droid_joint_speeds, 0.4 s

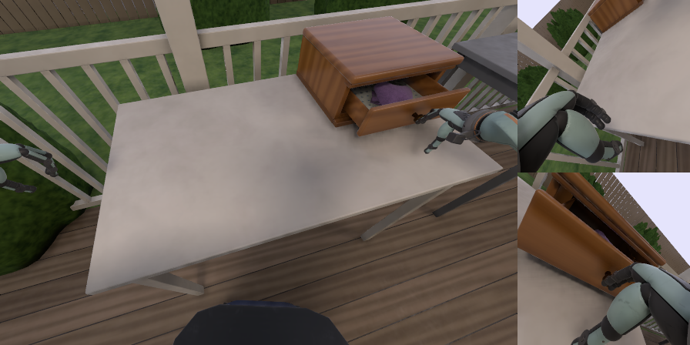R joints 93 95 -99 98 -128 24 -126, 610 -430 856, 23 7 -97, 97 -7 22, 81, tips 13 -10 103, 18 82 106, 2 86 106. L joints -8 69 45 118 118 -96 19, 398 451 915, 0 0 -100, -92 40 -1, 28, tips 13 -19 104, 17 -60 105, 4 -60 105. Torso joints 147. Base. Head 2 41. Camera 203 4 1245, 56 3 -82, 4 -100 -1

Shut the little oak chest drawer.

[0.08, -0.46, 0.00, -0.55, 0.41, 0.03, -0.34, 0.00, 0.000, 0.000, 0.000, 0.000, 0.014, -0.008, 0.000, 0.006, -0.004, -0.01, 0.00, 0.01, 0.00, 0.00, 0.00, 0.00, 0.64, 0.000, 0.000, 0.000, 0.000, 0.000, 0.000, 0.000, 0.000, 0.000, 0.000, 0.001, 0.000, 0.002, 0.00, 0.00]
